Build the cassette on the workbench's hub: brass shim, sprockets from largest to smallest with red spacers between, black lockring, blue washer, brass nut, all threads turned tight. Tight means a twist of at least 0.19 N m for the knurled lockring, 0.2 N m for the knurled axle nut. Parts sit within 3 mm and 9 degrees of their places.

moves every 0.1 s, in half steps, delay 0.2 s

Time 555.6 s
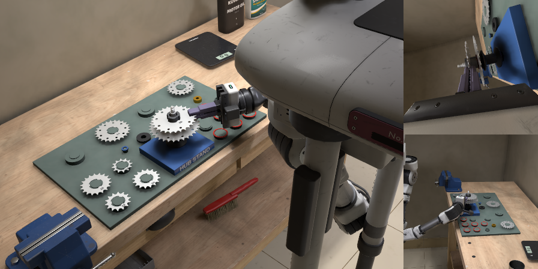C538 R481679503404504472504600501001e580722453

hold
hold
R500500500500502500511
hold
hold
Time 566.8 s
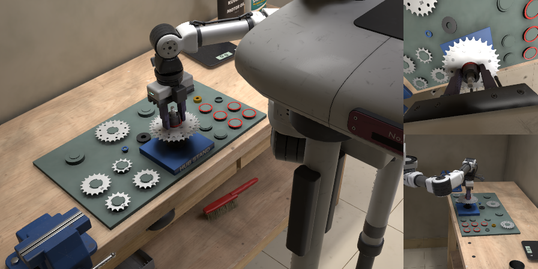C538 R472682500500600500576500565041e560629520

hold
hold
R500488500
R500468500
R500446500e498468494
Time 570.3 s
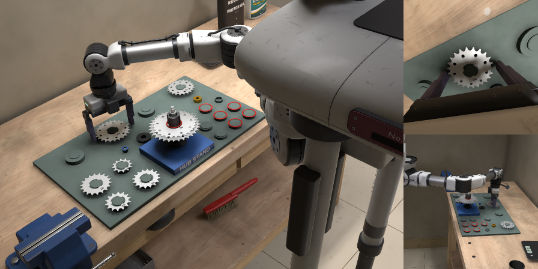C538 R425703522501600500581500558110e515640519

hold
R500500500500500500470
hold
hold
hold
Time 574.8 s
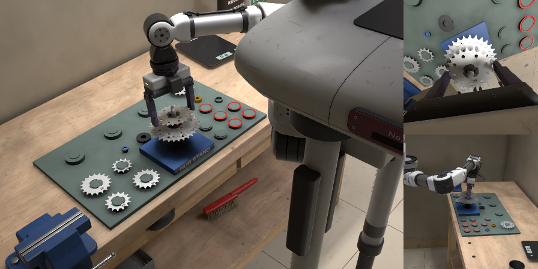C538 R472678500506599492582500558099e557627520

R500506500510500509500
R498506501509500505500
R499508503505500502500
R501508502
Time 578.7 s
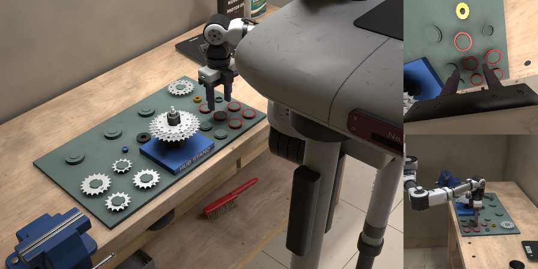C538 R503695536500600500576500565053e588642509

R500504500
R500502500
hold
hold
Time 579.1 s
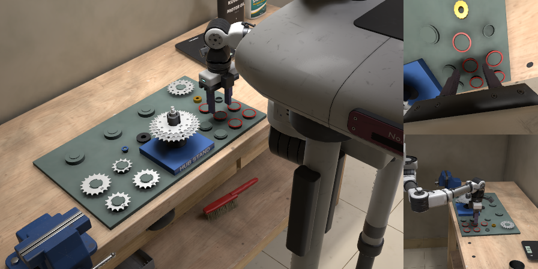C538 R503697536500600500576500565053e588644509

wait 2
R500518500
R499534498
R499534498
R500524500
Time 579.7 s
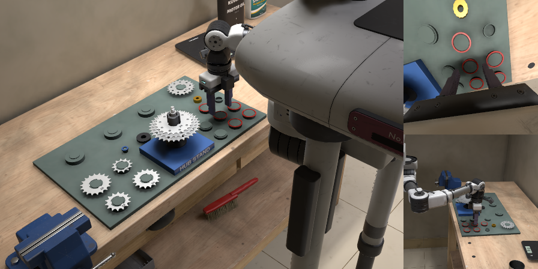C538 R503700536500600500576500565053e588644509

R500514500
R500508500
hold
hold
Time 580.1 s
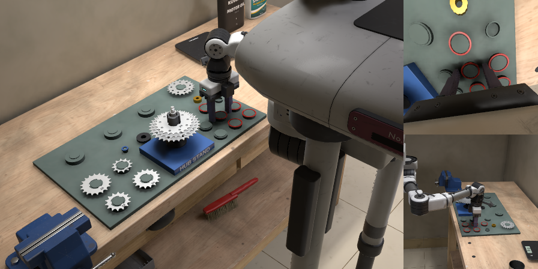C538 R503704536500600500576500565053e588648509

R500500500500500500470
hold
hold
hold
hold
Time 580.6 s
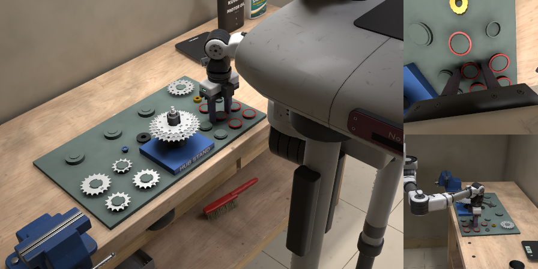C538 R503705536500600500576500565042e588648509

hold
R500496500
R500478500
R503456501e503470501
R508428508
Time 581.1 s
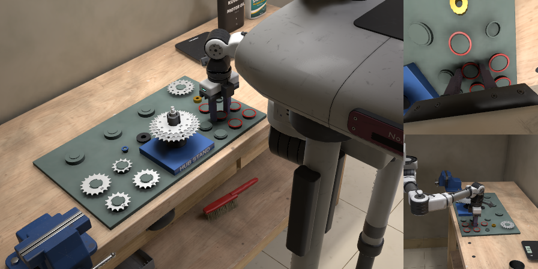C538 R503704536500600500576500565041e588648509

R512408514
R514396518e501450497
R510396513e497444497
R493406494e487446501
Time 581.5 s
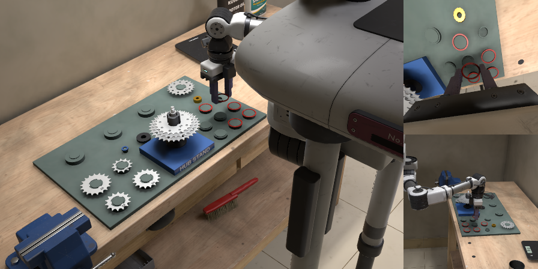C538 R505688538500600500576500565041e589641509

R474420470e481438501
R454444446e473430503
R440470428e466446508
R431488418e457470516
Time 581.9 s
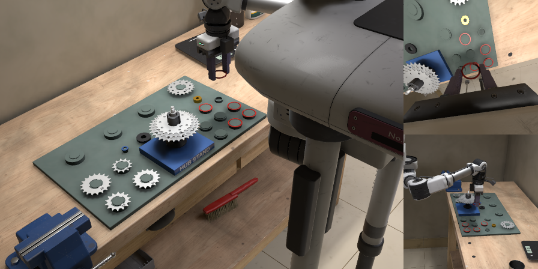C538 R502668535500600500576500565041e587628508

R429496417e446478520
R431500416e442484522
R431500418e437482520
R435502421498498501500e432496524
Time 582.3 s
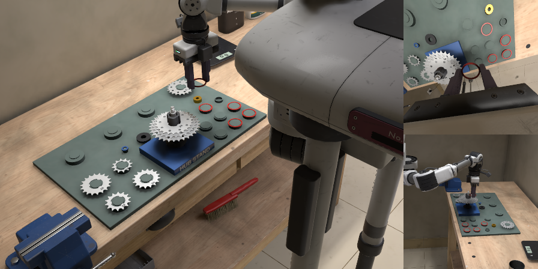C538 R487666518501600501576499565041e577619511

R441506431e434506523
R460522451e455510517
R478536474
R492532490
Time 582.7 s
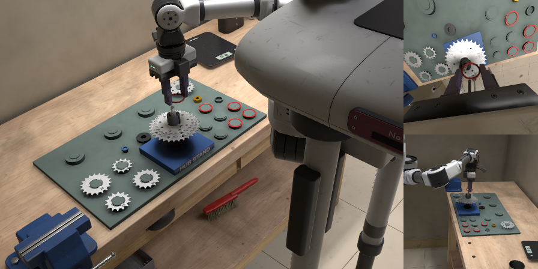C538 R474667502500600500575499566041e563618516

R499524498
R500514500
R500508500
hold
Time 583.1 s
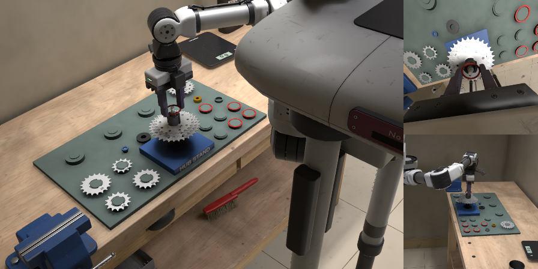C538 R472673500500600500576500566041e560620518

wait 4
R500502500
R500506500
R500510500
R500510500
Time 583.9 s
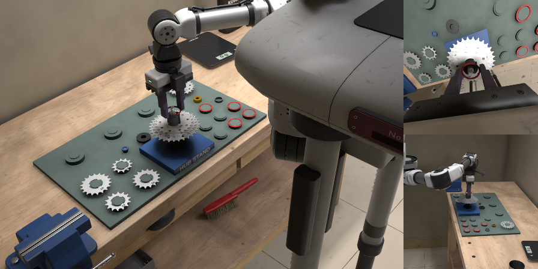C538 R472674500500600500576500566041e560621518

R500508500
R500506500
R500506500
hold
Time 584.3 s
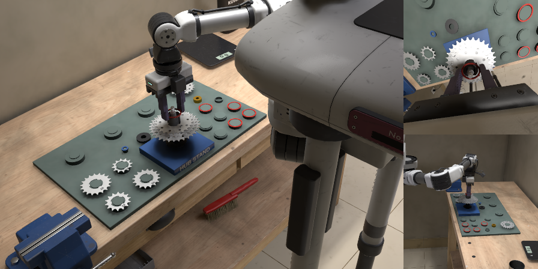C538 R472676500500600500575500566041e560622518

R500506500
R500508500
R500510500
R500510500
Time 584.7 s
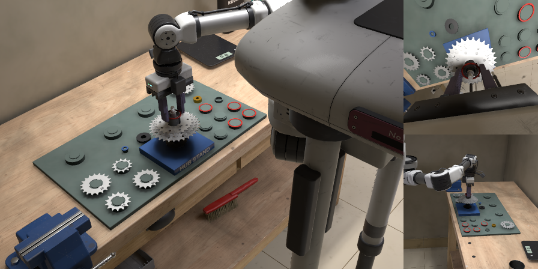C538 R472677500500600500575500566041e560622518

R500510500
R500510500
R500510500
R500510500
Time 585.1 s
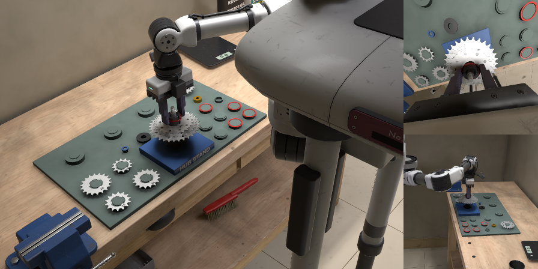C538 R472679500500600500575500566041e560624519

R500508500
hold
hold
hold
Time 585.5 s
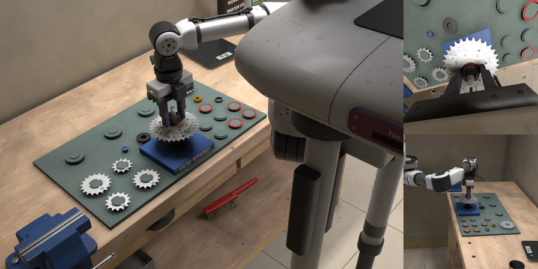C538 R472681500500600500575500566041e560625519

R500500500500500500510
hold
hold
hold
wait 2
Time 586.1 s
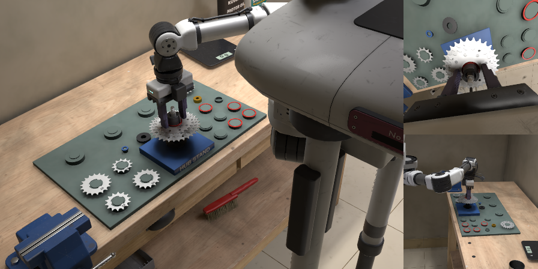C538 R472681500500600500575500566051e560625519

R500488500e501490497
R500470500e502478495
R501448502
R500434504
R501444517500502500500
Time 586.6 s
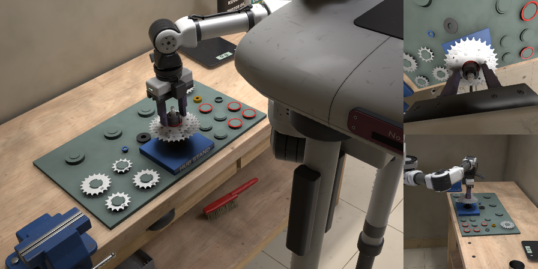C538 R472678500500600500575500566051e560622518

R498472538
R500502563500502500540
R499522585500502500540e505516502
R499530598500504500540e503518503
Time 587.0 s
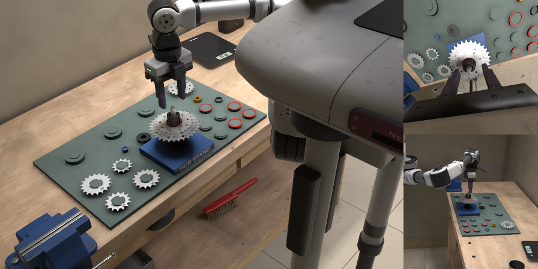C538 R472668504500600500576500565051e561619517

R499532602500504500540e498520505
R500532604502504499531
R498532605
R497532603503504501500
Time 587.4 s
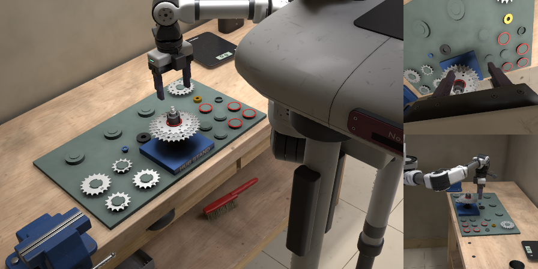C538 R472673524500600499578500563084e561623518

R499534602501504502500
R500532604500504500500e475520508
R499534602502504499500e464514508
R497534603e462516507
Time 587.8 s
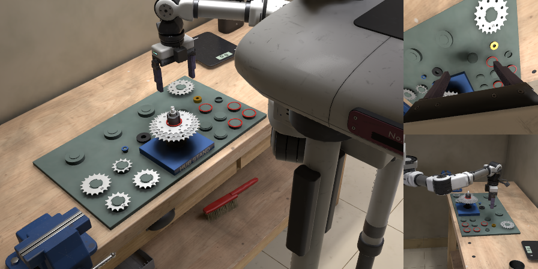C538 R472680546500600499579500561100e558629520

R498534600503504501500
R499538585
R499548559
R497544534
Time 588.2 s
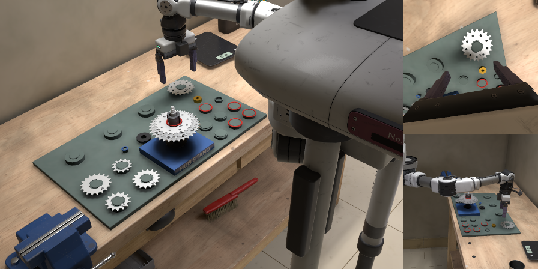C538 R473687567500600499581500559100e550633522

R499532513
R500518504
R500510500
R498506501
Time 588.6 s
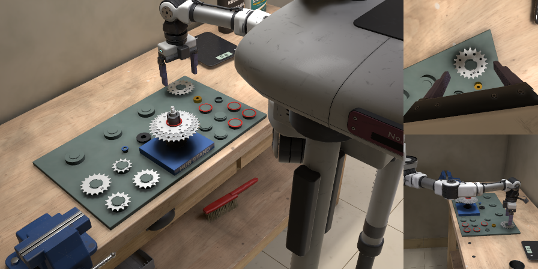C538 R472695576500600500581500558100e545638523

hold
hold
hold
hold
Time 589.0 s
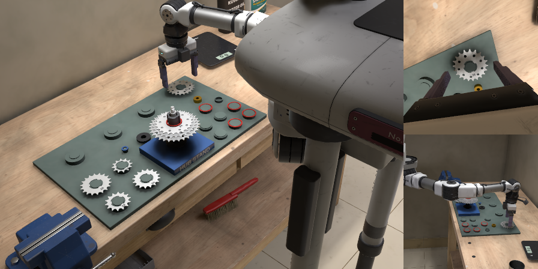C538 R472697576500600500581500558100e545639523

hold
R501516497
R500532496e501512502
R501536497e501512502
R500526500e498508501
R500516500
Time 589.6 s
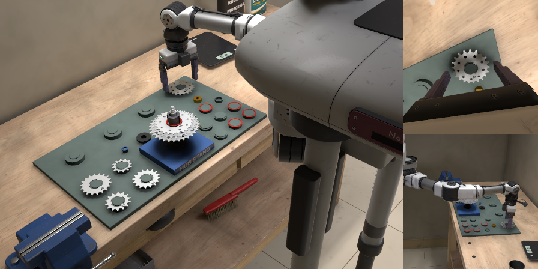C538 R472701575500600500581500558100e545641523

R500508500
hold
R502500499500500500468
hold
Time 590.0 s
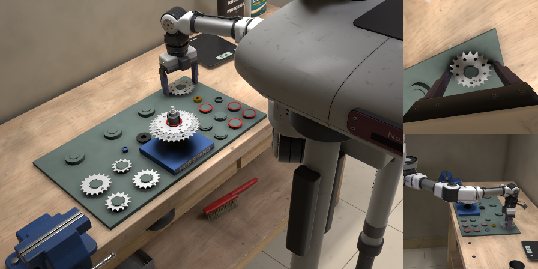C538 R472704575500600500581500558100e545642523

hold
hold
hold
hold
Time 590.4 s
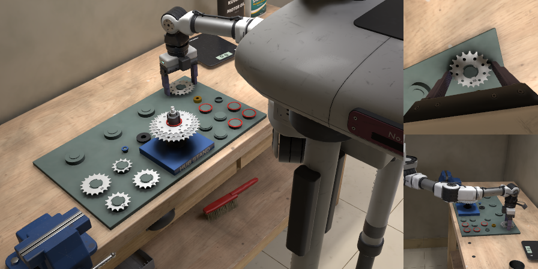C538 R473704575500600500581500558087e546642523

R500498500
R499480498
R500460494
R501450471
R502448447
